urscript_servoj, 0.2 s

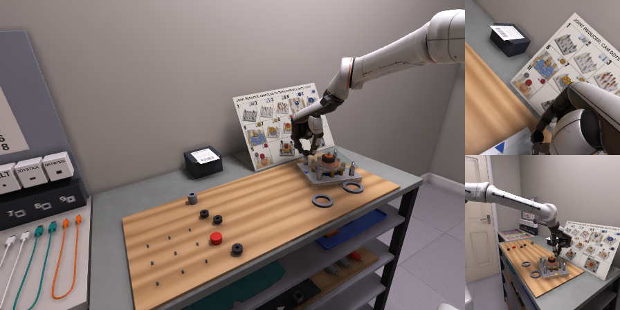R joints 34 19 88 12 53 -62, 646 -290 889, -4 -1 -100, 100 1 -4, 8, tips 17 46 177, 25 87 178, 9 63 98, -14 59 88, -31 58 79. Torso joints 332. Base. Camera 187 414 1257, 71 -56 -42, -65 -76 -8
servoj([0.5886, 0.3352, 1.5430, 0.2074, 0.9263, -1.0848])
rq_move(241)
set_thumb([0.017, 0.046, 0.177])
set_index([0.025, 0.087, 0.178])
set_middle([0.009, 0.063, 0.098])
set_ring([-0.014, 0.059, 0.088])
set_little([-0.031, 0.058, 0.079])
set_torso([0.332])
set_base([0.000, 0.000, 0.0000])

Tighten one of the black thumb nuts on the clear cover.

servoj([0.5879, 0.3345, 1.5430, 0.2056, 0.9268, -1.0826])
rq_move(255)
set_thumb([0.022, 0.045, 0.177])
set_index([0.022, 0.088, 0.178])
set_ring([-0.014, 0.059, 0.087])
set_little([-0.030, 0.058, 0.078])
set_base([0.000, 0.000, 0.0001])
